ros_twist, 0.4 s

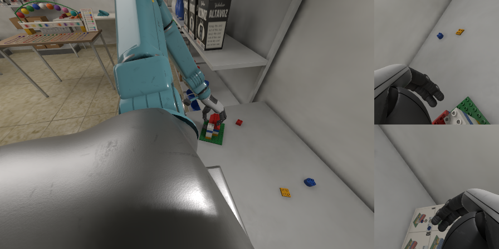R 469 -301 237, 0 0 -100, 96 29 0, 51, tips 15 14 124, 21 80 125, 4 79 125. L 296 455 141, 1 0 -100, -88 48 -1, 45, tips 15 -16 124, 24 -76 125, 7 -77 125. Base. Head 78 49. Camera 91 76 583, 14 65 -75, 98 -21 0

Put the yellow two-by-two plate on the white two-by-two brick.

right_twist: {linear: {x: 0.000, y: 0.000, z: 0.000}, angular: {x: 0.00, y: 0.00, z: 0.00}}
right_gripper: {position: 0.051}
right_thumb: {thumb_x: 0.000, thumb_y: 0.000, thumb_z: 0.000}
right_index: {index_x: 0.000, index_y: 0.000, index_z: 0.000}
right_middle: {middle_x: 0.000, middle_y: 0.000, middle_z: 0.000}
left_twist: {linear: {x: 0.000, y: 0.000, z: 0.017}, angular: {x: 0.00, y: 0.00, z: 0.00}}
left_gripper: {position: 0.045}
left_thumb: {thumb_x: 0.000, thumb_y: 0.000, thumb_z: 0.000}
left_index: {index_x: 0.000, index_y: 0.000, index_z: 0.000}
left_middle: {middle_x: 0.000, middle_y: 0.000, middle_z: 0.000}
cmd_vel: {linear: {x: 0.000, y: 0.000}, angular: {z: 0.000}}
head: {pan: 0.00, tilt: 0.00}
